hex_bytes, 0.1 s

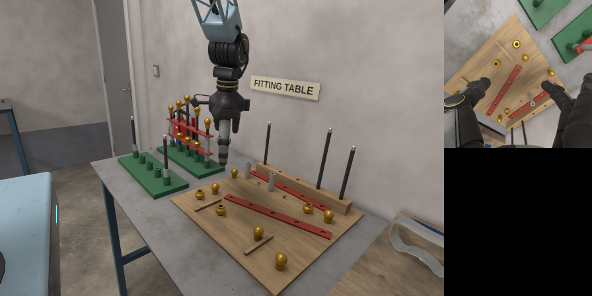R 18 259 683, 0 99 11, 6 -11 99, 106, tips 0 -69 176, 30 125 157, 0 60 178, -30 120 161. Camera 466, 1 36 93, 100 -4 0

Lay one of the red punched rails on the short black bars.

7037BA8678127FF8D26B680081F80B8008008008007D2803800800800
